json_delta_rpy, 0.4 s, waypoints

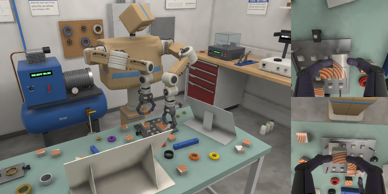R 265 -40 97, 0 0 -100, -1 100 0, 31, tips 0 -25 131, 0 23 131. L 378 60 37, 0 0 -100, 100 1 0, 31, tips 0 25 131, 0 -22 131. Base. Camera 1267 -576 728, -80 43 -41, 47 88 -1

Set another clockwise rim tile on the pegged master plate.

{"right": {"position": {"x": 0.0, "y": 0.1, "z": 0.2}, "grip": 0.13, "thumb": {"thumb_x": 0.0, "thumb_y": 7.1, "thumb_z": -3.2}, "index": {"index_x": 0.0, "index_y": -11.9, "index_z": -5.0}}, "left": {"position": {"x": 0.2, "y": 0.3, "z": 0.1}, "rotation": {"roll": 0.0, "pitch": -0.1, "yaw": 0.0}, "grip": 0.24, "thumb": {"thumb_x": 0.0, "thumb_y": 1.0, "thumb_z": -0.5}, "index": {"index_x": 0.0, "index_y": -0.5, "index_z": 0.0}}}
